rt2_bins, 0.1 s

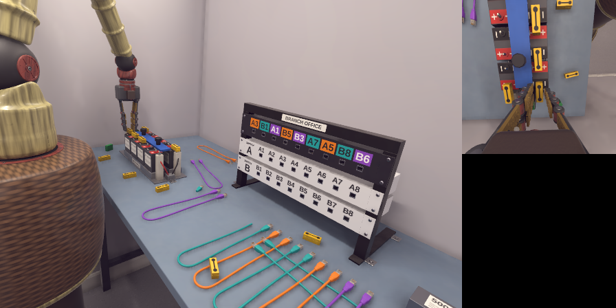R 492 331 132, 1 0 -100, -99 17 -1, 25. Base. Camera -89 -748 440, 73 60 -33, 65 -75 9

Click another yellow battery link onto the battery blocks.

0 128 128 131 128 128 128 206 128 128 128
